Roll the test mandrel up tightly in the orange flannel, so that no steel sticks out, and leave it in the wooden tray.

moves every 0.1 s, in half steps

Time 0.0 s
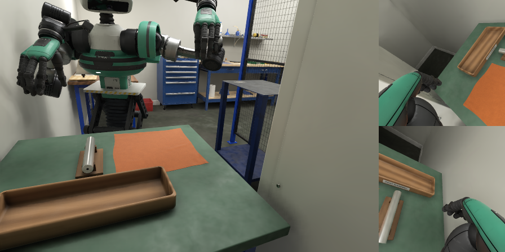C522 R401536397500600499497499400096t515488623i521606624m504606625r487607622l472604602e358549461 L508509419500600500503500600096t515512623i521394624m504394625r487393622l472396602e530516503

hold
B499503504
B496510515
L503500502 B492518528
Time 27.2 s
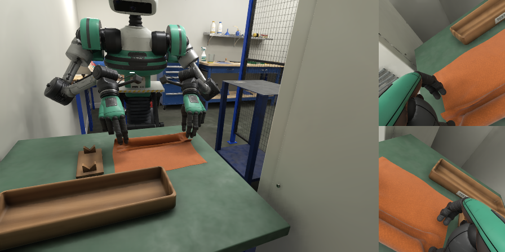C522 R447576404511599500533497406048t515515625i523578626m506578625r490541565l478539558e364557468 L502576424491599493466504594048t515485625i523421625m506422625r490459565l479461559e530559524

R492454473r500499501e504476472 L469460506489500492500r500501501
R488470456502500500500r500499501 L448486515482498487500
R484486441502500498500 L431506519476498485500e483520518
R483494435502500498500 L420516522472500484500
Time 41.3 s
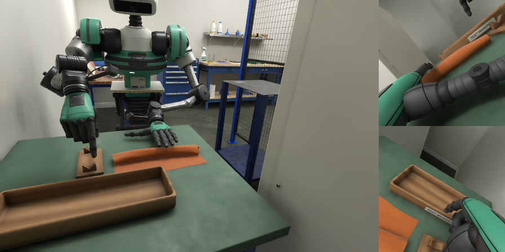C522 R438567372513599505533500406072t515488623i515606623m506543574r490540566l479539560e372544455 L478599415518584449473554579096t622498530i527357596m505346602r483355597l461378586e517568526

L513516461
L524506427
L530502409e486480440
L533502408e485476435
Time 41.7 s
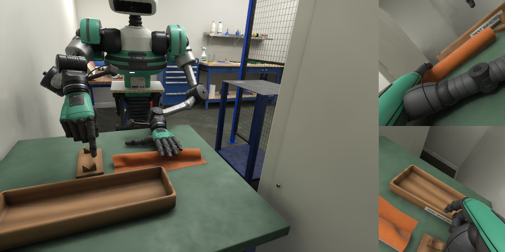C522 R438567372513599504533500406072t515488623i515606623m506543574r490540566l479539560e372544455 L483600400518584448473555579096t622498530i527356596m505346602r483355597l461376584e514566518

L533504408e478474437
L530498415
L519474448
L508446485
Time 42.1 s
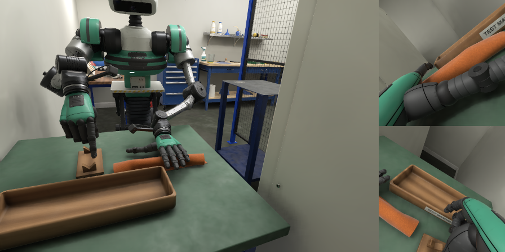C522 R438568372513599505533500406072t515488623i515606623m506543574r490540566l479539560e372544455 L488597385518584449472554579096t622498530i527356596m505346602r483355597l461378586e510561506

L499430506
L496424514
L496424518e526488502
L494430515
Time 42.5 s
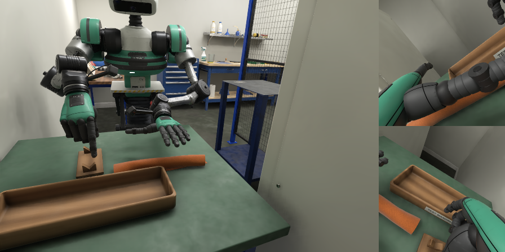C522 R438567372513599505533500406072t515488623i515606623m506543574r490540566l479539560e372544455 L487581388517584448472555579096t622498530i527356596m505346602r483355597l461378586e515559507

L497458510
L497484504
L500498500
hold
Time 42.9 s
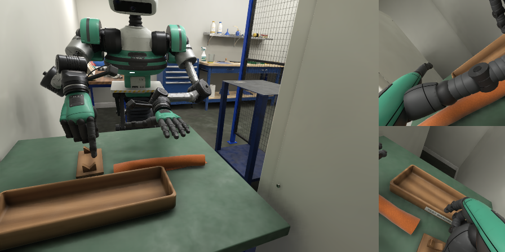C522 R438567372513599505533500406072t515488623i515606623m506543574r490540566l479539560e372544455 L487578389517584449473554579096t622498530i527356596m505346602r483355597l461378586e516558507

hold
hold
hold
hold
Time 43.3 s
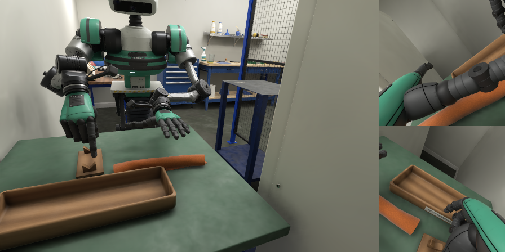C522 R438567372513599505533500406072t515488623i515606623m506543574r490540566l479539560e372544455 L487578389517584449473554579096t622498530i527356596m505346602r483355597l461378586e516558507

hold
hold
hold
hold
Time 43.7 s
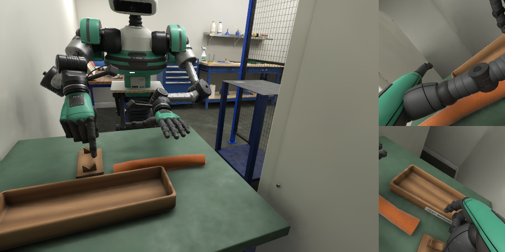C522 R438567372513599505533500406072t515488623i515606623m506543574r490540566l479539560e372544455 L487578389517584449473554579096t622498530i527356596m505346602r483355597l461378586e516558507

hold
hold
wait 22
Lt499502506i499502503m500502502
Lt490512535i496511512m499527519r500510509l500503503
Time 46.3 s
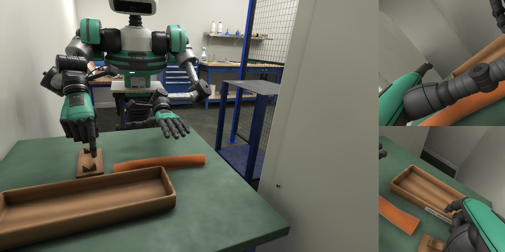C522 R438567372513599505533500406072t515488623i515606623m506543574r490540566l479539560e372544455 L487578389517584449473554579096t622499531i526357597m505347603r483355597l461378586e516558507

Lt468518562i492523520m499573520r502554524l502522515
Lt439517571i491532522m501599485r506593501l512564510
Lt413506555i493527515m502576456r507587460l517576480
Lt427496530r504547451l512553458
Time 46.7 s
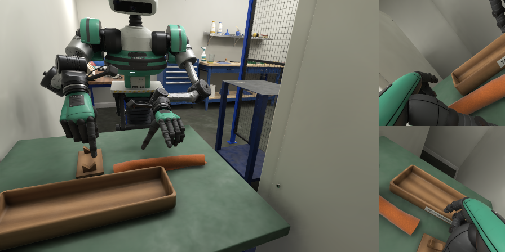C522 R438567372513599505533500406072t515488623i515606623m506543574r490540566l479539560e372544455 L487578389517584449473554579091t576519604i517384619m504441609r487435612l470427603e516558507

hold
Lm501502493r501501492
Lt494498500m501500495r500500495l501500496
Lt497499500m500500496r500499496
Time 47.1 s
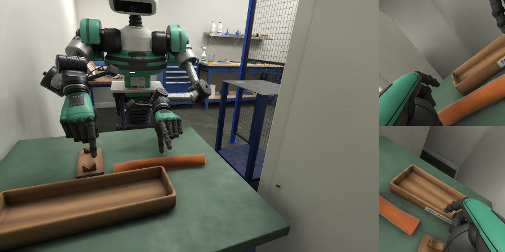C522 R438567372513599505533500406072t515488623i515606623m506543574r490540566l479539560e372544455 L487578389517584449473554579072t517513623i515395623m506457578r490461570l478461561e516558507

R502498500t500506502i499494502 L502498500t498498501i500506502
R522500505501502496500t500512502i499486502 L510494497509502507500t500493502i500514502m500500499
R545504510503502492500t500516501i500483501 L523488495520504519500t500488501i500517501
R557506512503502492500i500488500 L529484494525506524500t500487501i500512500
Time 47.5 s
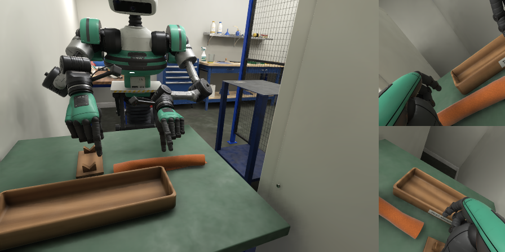C522 R441568373515599505533500405058t515497625i515595626m506543574r490540566l479539560e374544455 L488577389513587452471549582062t515508624i515405626m506457575r490460567l479461560e518556506

R561506510503504492500t500508499i500490500 L529484494525508526500t500489500i500510500
R561506512503504492500t500510500i500494500 L527484494525508526500t500489500i500506500
R559504512501504492500t500507500i500495500 L529484494525508524500t500489500i500505500
R557504512501504490500t500505500i500495500 L529486494527508524500t500495500i500501500
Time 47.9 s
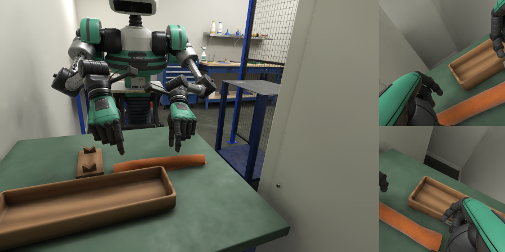C522 R457569375522597507530500405037t515511624i515582625m506543574r490540566l479539560e382545455 L494574388492596472469524592038t515490625i515418625m506457574r490460567l479461560e522550502

R557506512503504490500t500503500 L527486494527508526500t500494500i500510500m500500499r500500499l500500499
R551514511503502492500t500503500 L523496495523506523500t500502500i500501500m500499500
R539522509501502494500t501506500i501493500m500500499r500500499l500500499 L521508495519506521500t500497500i500501500
R521520507t500499500i500499500m500501500r500500499l500499500 L514510498513504512500l501500500
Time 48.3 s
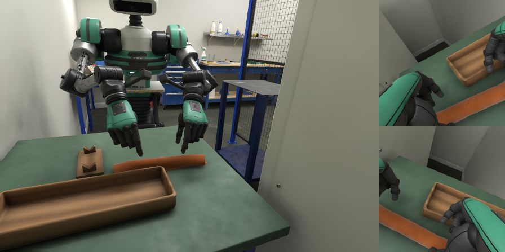C522 R467571377527596508528500404031t515515624i515578625m506543574r490540566l479539560e389545456 L498573387476596488471505596034t515488625i515422626m506456574r490460566l478461559e522545497

R508508503t500499500i500501500m500500501r501500500
Rt500499500m500500501r500500501 Lm500501500
hold
R500500500 L500500500
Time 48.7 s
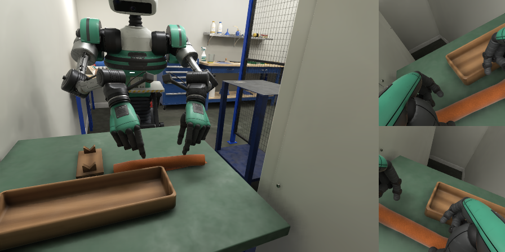C522 R469573378528596508528500404031t515515624i515578625m506544575r490540566l479539560e390546457 L499574387472596492472500596031t515485625i515422625m506457574r490460566l479461559e522544497

R500516498 L500516498
R501534496500502500500 L501536494500502502500
R500544498500504500500 L501546494500504500500
R500544498 L501542496
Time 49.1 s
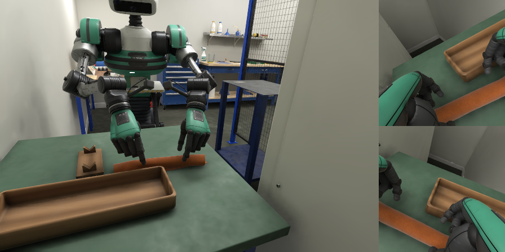C522 R469578377528596508527500404031t515515624i515578625m506544575r490540566l479538560e390547458 L499579386472596492473500596031t515485625i515422625m506457574r490460566l479461559e521545497

R500540500 L500538498
R498534500 L500536500e500504502
R500520500 L500522502
R500508500 L500508500
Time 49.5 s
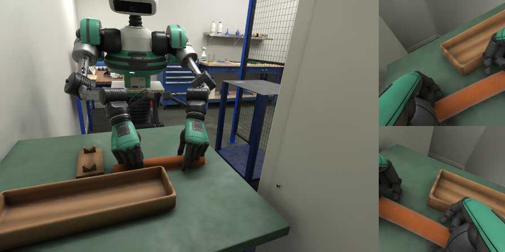C522 R469587377528596508526500403031t515515624i515578625m506544575r490540566l479538560e391549459 L499587386472596492474500597031t515485625i515422625m506457574r490460566l479461559e520546497

L500504500
hold
Rt500502500i500498500 Lt500498500i500502500
Rt500506500i500495500 Lt500495500i500505500
Li500505500
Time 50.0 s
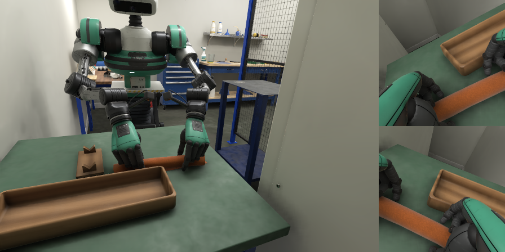C522 R469587377528596508526500403028t515517624i515576625m506544575r490540566l479538560e391549459 L499587386472596492474500597030t515485625i515424626m506457574r490460566l479461559e520546497

Rt500505500i500495500 Li500505500
Rt500504500i500495500 Lt500495500i500505500
Rt500504500i500495500 Li500505500
Rt500504500i500495500 Lt500494500i500505500
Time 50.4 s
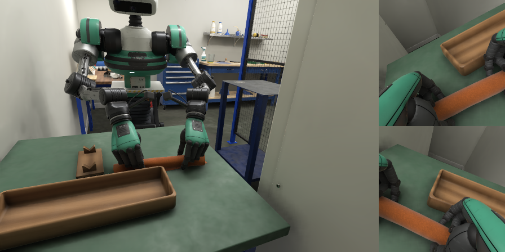C522 R469587377528596507526500403020t515522624i515572626m506544575r490540566l479538560e391549459 L499587386472596493474500597025t516482625i515429626m506457574r490460566l479461559e520546497

Rt500504500i500495500 Lt499494500i500506500
Rt500505500i500494500 Lt499493500i500506500
Rt500505500i500494500 Lt499493499i500506500
Rt500506500i500493500 Lt499492499i500507499
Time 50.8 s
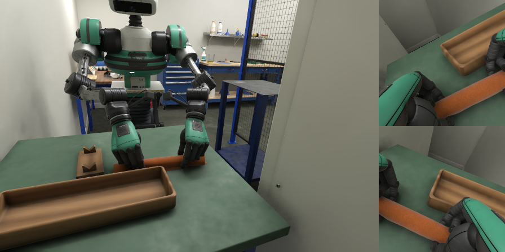C522 R469587377528596508526500403016t515525625i515567626m506544575r490540566l479538560e391549459 L499587386472596492474500597017t516478625i515435626m506457574r490460566l479461559e520546497

Rt500507499i501492499 Lt499493499i501508499
Rt500508498i501491498m500500499 Lt499493499i500504499
Rt502525492i504475491m500500497r500500498l500501498 Lt500486497i502515496m500500499
Rt504538484i507462482r500500497l501500497 Lt502471490i505529488m500500497r500500497l500500498
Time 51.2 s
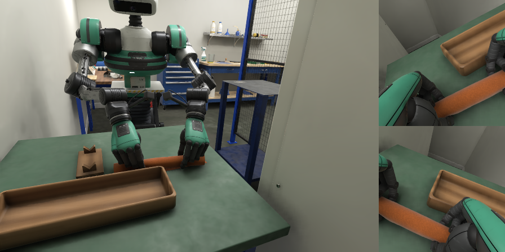C522 R469587377528596507526500403015t515525625i515566627m506544574r490540566l479539560e391549459 L499587386472596492474500597016t516477625i515436626m506457574r490460566l479461559e520546497

Rt505544480i508457477m500500497r500500497l501501497 Lt504458482i509541478
Rm500500497r500500497l501501497 Lt504458481i508541477m500500497r500500497l501500497
Rm500500497r500500497 Lm500500497r500500497
Rm500500497r500500497l500500498 Lm500500497l501499498
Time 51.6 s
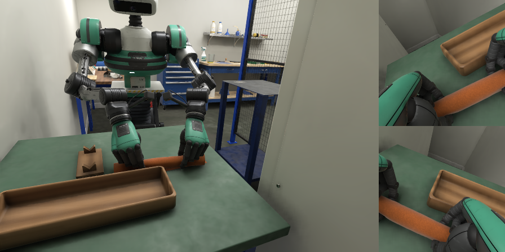C522 R469587377528596507526500403013t515527625i515566626m506544570r490540562l479540555e391549459 L499587386472596492474501597013t516474624i515436626m507457570r490460562l479461556e520547497

Rm500500497r500500497l500500498 Lt504459482i508542477m500500497r500500497l500500498
Rm500500497l500500498 Lm500500497l500500498
Rm500500497r500501497l500501498 Lm500500497r500499497l500500498
Rm500500497l500501498 Lm500500497l500499498
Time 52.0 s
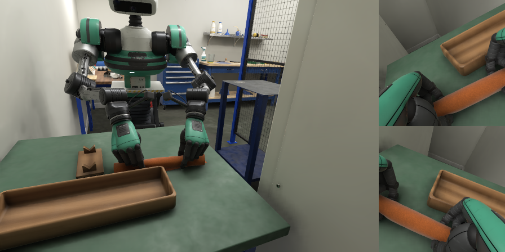C522 R469587377528596507526500403013t515527625i515566626m507544566r490540559l479540553e391549459 L499587386472596492474501597013t516474624i515436626m507456566r490460559l479460553e520547497

R500496500m500500497 L502498500m500500497r500499498l500499498
R500480500m500501498r500501499l500501499 L502482500m500499498r500499498
R500460498t504537484i507461482l500501499 L502462500l500499499
R500440498t504535485i507463483m500501499r500501499 L500440500m500499499r499499499
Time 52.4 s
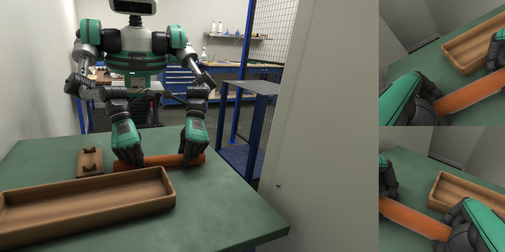C522 R469584377528596508526500403013t515527625i515566626m507545563r490541557l478542551e391549459 L500584386472596493474500597013t516474624i515436626m507456563r490459557l478459551e521546497

R498432502t503530489i506468487r499501499e494478485 L500432502r499499499
R498430502t502528491i505471489e494478483 L500430502r500498499
R498432500t503532488i506467486r500501499e498478486 L500434502
R500436500t504536485i507463483 L502436500
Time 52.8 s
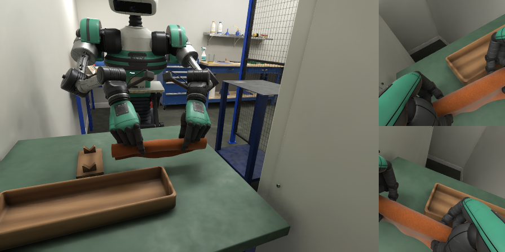C522 R469570377528596508526500403014t515527625i515566626m507545562r490542556l478542551e390544456 L499571386472596492474500597013t516473624i516436626m507455563r490457556l478459551e523542495

R500442500t504540482i507460480 L502442500
R499468504t505543480i508457477 L500468502
L500488502
hold
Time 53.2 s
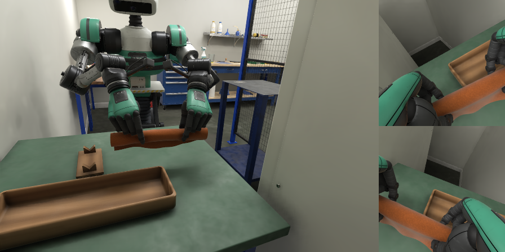C522 R469563377528596508526500403013t515527625i515566626m507545562r490543556l478542551e390542454 L499564386472596493474500597013t516473624i515435626m507455563r490457556l478459551e523540494

hold
hold
hold
hold
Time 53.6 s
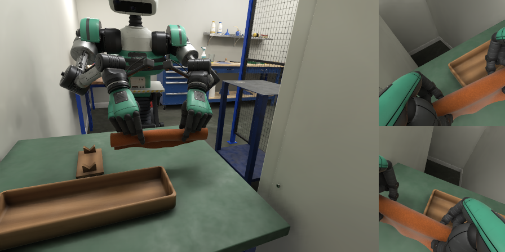C522 R469563377528596508526500403013t515528625i515566626m507545562r490543556l478542551e390542454 L499564386472596493474500597013t516473624i515435626m507455563r490457556l478459551e523540494

hold
hold
hold
hold
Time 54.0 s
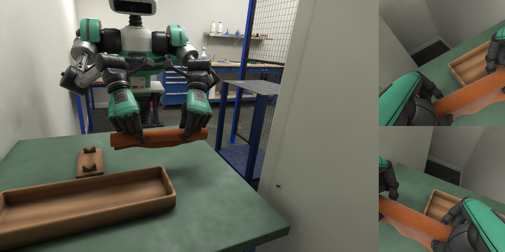C522 R469563377528596508526500403013t515528625i515566626m507545562r490543556l478542551e390542454 L499564386472596493474500597013t516473624i515435626m507455563r490457556l478459551e523540494

hold
hold
hold
hold
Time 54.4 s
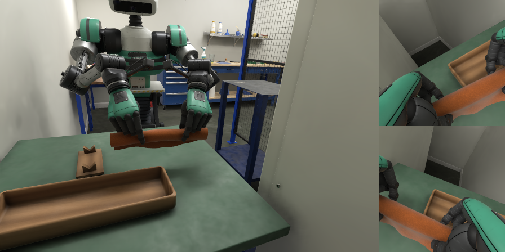C522 R469563377528596508526500403013t515528625i515566626m507545562r490543556l478542551e390542454 L499564386472596493474500597013t516473624i515435626m507455563r490457556l478459551e523540494

hold
hold
hold
Ri509457478
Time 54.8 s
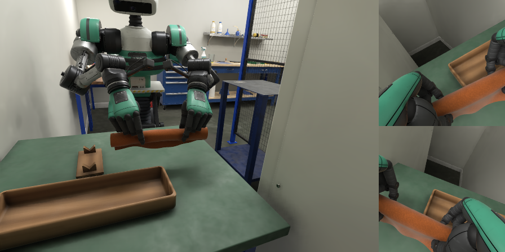C522 R469563377528596508526500403013t515528625i515566626m507545562r490543556l478542551e390542454 L499564386472596493474500597013t516473624i515435626m507455563r490457556l478459551e523540494

hold
hold
hold
hold
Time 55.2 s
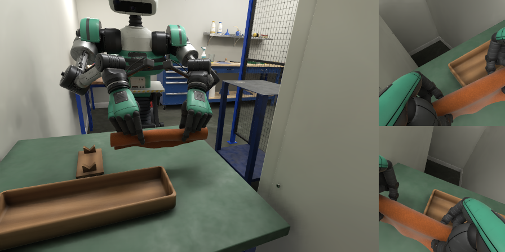C522 R469563377528596508526500403013t515528625i515566626m507545562r490543556l478542551e390542454 L499564386472596492474500597013t516473624i515435626m507455563r490457556l478459551e523540494

hold
hold
hold
hold
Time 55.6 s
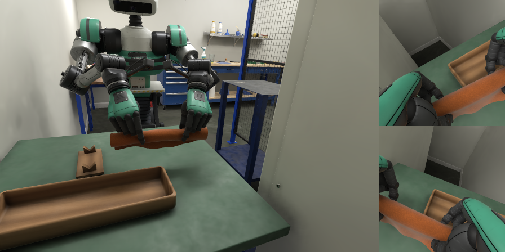C522 R469563377528596508526500403013t515528625i515566626m507545562r490543556l478542551e390542454 L499564386472596492474500597013t516473624i515435626m507455563r490457556l478459551e523540494

hold
hold
hold
Rt504536484i508461482
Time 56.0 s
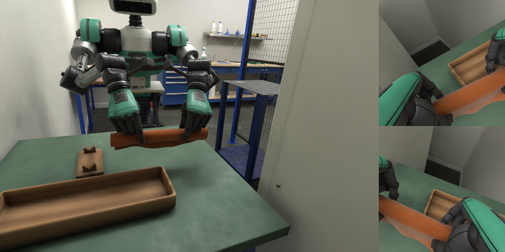C522 R469563377528596508526500403013t515528625i515566626m507545562r490543556l478542551e390542454 L499564386472596493474500597013t516473624i515435626m507455563r490457556l478459551e523540494

Rt503529490i506468488r499501499 Lt503463484i507540480
Rt502527490i505470488 Lt504460482i509543477
Rt502527491i505470489
Rt502532488i505466486 Li509543477
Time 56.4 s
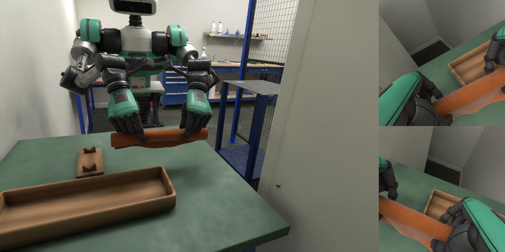C522 R469563377528596508526500403013t517528625i521567627m507545562r490543555l478542551e390542454 L500564386472596493474500597013t516473624i515435626m507455563r490457556l478459551e523540494

R500494502t502535486i500462483r500500501
Rt503539483i502459480
Rt506542480i507457477
hold
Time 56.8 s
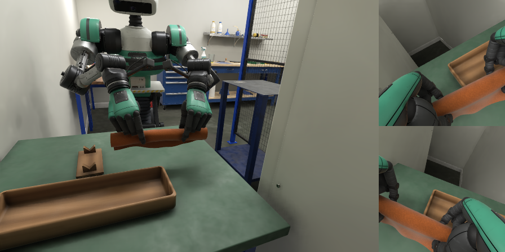C522 R469563377528596508526500403013t514528625i515566626m507545562r490543556l478542551e390542454 L499564386472596492474500597013t516473624i515435626m507455563r490457556l478459551e523540494

hold
hold
hold
hold
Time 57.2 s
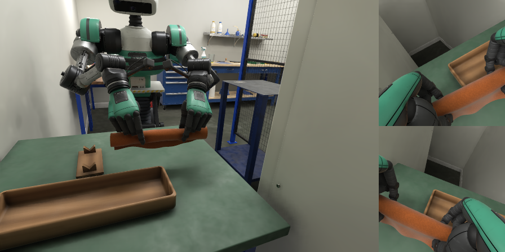C522 R469563377528596508526500403012t514529624i515567626m507545562r490543556l478542551e390542454 L499564386472596492474500597013t516473624i515435626m507455563r490457556l478459551e523540494

hold
hold
hold
hold
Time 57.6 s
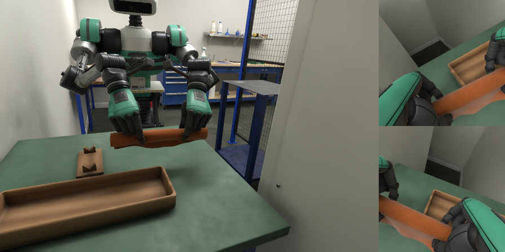C522 R469563377528596508526500403012t515529624i515567626m507545562r490543556l478542551e390542454 L499564386472596492474500597013t516473624i515435626m507455563r490457556l478459551e523540494

hold
hold
hold
B501500500
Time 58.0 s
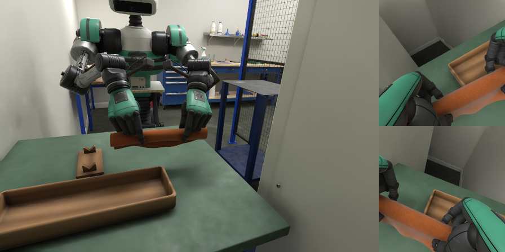C522 R469563377528596508526500403012t515529624i515567626m507545562r490543556l478542551e390542454 L499564386472596492474500597012t516473624i515435626m507455563r490457556l478459551e523540494

B506497498
B514493495
B522490493
B526488492
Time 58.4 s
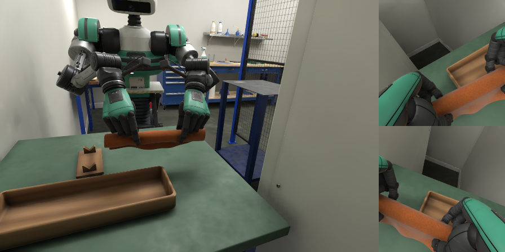C522 R466563371528596507525500403012t515529624i515567626m507545562r490543556l478542551e388542449 L497563380472596492475501597012t516472624i515436626m507455563r490457556l478459551e521540487

B528486491
B526487492
Lt503462484i508541479 B520490494
Lt504460482i509543477 B512494496
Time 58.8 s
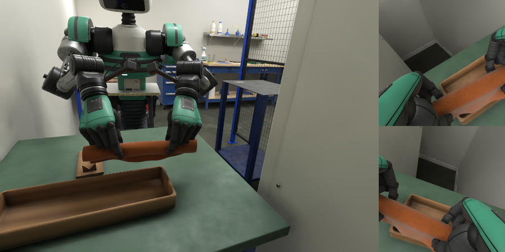C522 R459564357528596507522501403012t515529624i515567626m507545562r490543556l478542551e384542438 L490564365472596494478500597012t516472624i515435626m507455563r490457556l478459551e518540473

hold
hold
hold
hold
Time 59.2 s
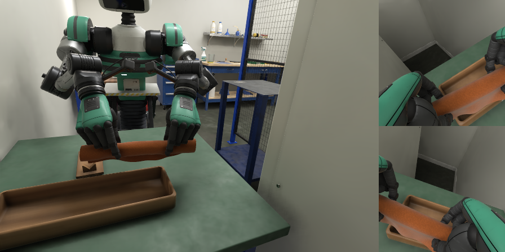C522 R459563357528596507522500402012t515530624i515567626m507545562r490543556l478542551e384542437 L490564364472596494478500598012t516472624i515435626m507455563r490457556l478459551e518540471

hold
hold
hold
hold
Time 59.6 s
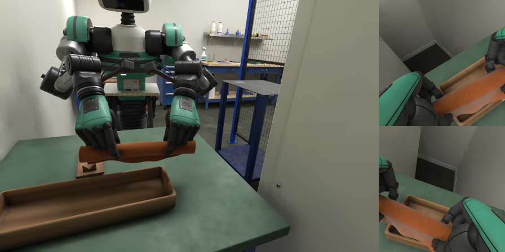C522 R459563356528596507522500402012t515529624i515567626m507545562r490543556l478542551e384542437 L490564364472596494478500598012t516472624i515435626m507455563r490457556l478459551e518540471

R500496504 L500496504
hold
Rt504537484i508459481
Rt505539481i509456478
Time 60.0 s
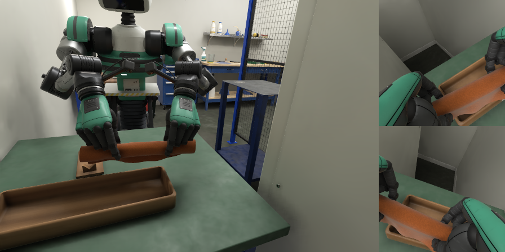C522 R459564356528596507522500402012t515529624i515567626m507545562r490543556l478542551e384542437 L490564364472596494478500598012t516472624i515435626m507455563r490457556l478459551e518540472

R500496502t505540481 L500496502
hold
R494496495 L494496497
R474498473496496498500 L474498477496496500500
R457500450492492497500 L454500457492492497500
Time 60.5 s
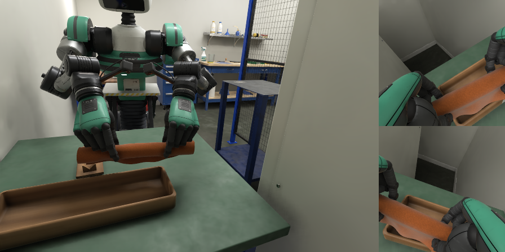C522 R457564354529596506523499403012t515530624i515567626m507545562r490543556l478542551e383541436 L488565362472596492477501597012t516472624i515435626m507455563r490457556l478459551e515539470

R446500439490490497500 L443500450490492495500
R446500437490492497500 L440500450490492497500
R448502439490492497500 L442498450490490497500
R449502441490492495500 L446500451490490497500
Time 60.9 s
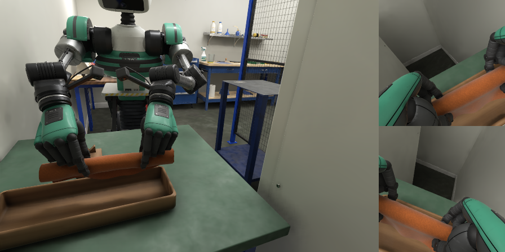C522 R445565340530595502530493405012t515530624i515567626m507545562r490543556l478542551e381537434 L476566350475596485470507595012t517472624i515435626m507455563r490457556l478459551e503536463

R449500441488492495500 L444500450488492497500
R455500445490492497500 L448502455490492497500e436460472
R473498467 L468498473494494497500e462470482
R493494491496498500500 L491494493e488488495
